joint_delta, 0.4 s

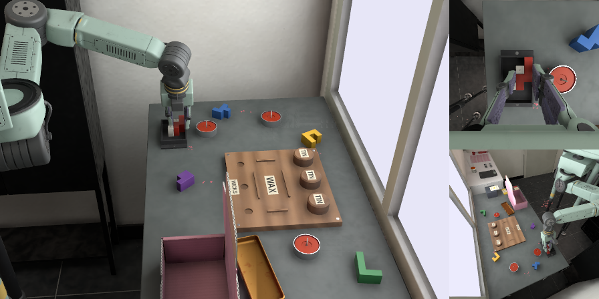R joints -81 106 97 119 98 82 -109, 648 238 805, 11 31 -95, 94 -34 0, 31. Torso joints 606. Base. Camera 237 -954 1672, 33 72 -61, 91 -42 0

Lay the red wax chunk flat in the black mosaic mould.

R500498502501503498499515 B500500500
